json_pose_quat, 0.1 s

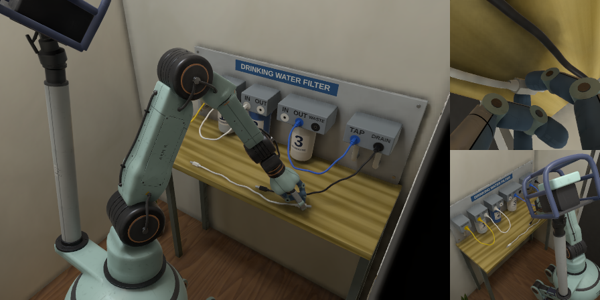R 393 -278 24, 23 -52 -82, 33 -75 57, 19, tips 0 28 101, 11 3 143, -12 4 144. Base. Camera -407 -548 821, 66 47 -58, 57 -82 -1
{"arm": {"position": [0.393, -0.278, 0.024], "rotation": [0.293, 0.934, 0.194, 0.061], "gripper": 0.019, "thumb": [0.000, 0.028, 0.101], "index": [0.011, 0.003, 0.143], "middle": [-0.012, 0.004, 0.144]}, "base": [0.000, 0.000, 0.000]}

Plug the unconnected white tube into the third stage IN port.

{"arm": {"position": [0.395, -0.249, 0.057], "rotation": [0.289, 0.921, 0.251, 0.079], "gripper": 0.004, "index": [-0.002, 0.001, 0.136], "middle": [0.001, -0.001, 0.136]}}
